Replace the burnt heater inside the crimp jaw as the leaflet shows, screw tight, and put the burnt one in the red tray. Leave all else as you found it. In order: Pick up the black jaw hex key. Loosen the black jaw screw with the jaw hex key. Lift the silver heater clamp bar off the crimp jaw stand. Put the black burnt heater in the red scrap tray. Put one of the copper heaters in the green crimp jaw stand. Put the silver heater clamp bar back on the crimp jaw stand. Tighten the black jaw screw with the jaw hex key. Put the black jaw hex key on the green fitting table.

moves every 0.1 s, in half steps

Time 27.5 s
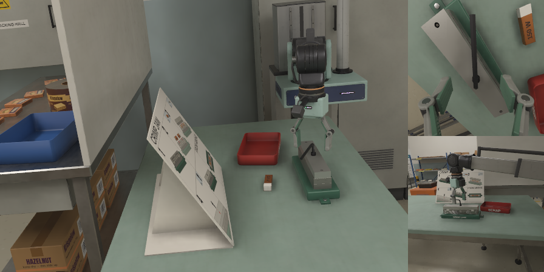C519 R557612530500600500414500552070e562559554

R497512477
R499522455500498500500
R516522434500496500500
R542514425500494500500
R577504443500494500500
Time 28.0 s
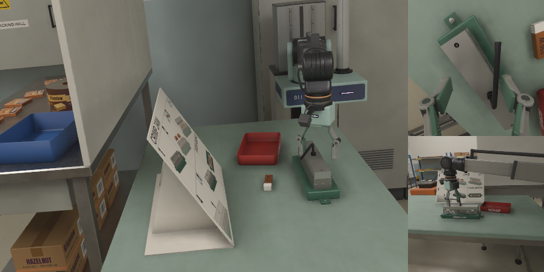C519 R560615519500600500413500550070e564561545

R601500475500494500500
R601500526498492500500
R582500569498492500500
R533500600500492500500
R484500607500494500500
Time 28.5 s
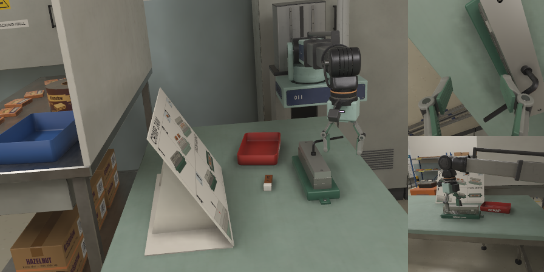C519 R576615528500600500411500545070e579561550

R431500579500494500500
R401500538500494500500
R402500479500492500500
R421500433500492500500
R470500404500492500500
